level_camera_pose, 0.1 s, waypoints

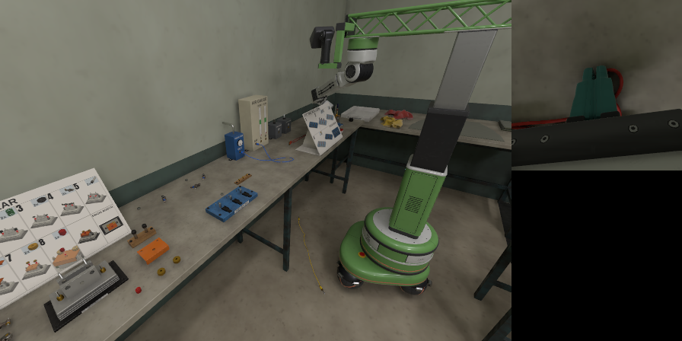R 482 636 1934, -41 85 33, 63 0 78, 3. Base. Camera 1504, -2 48 88, 100 5 0
R620659733459585533563500578003 B500500500

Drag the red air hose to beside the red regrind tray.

R621659734459585533563500578030
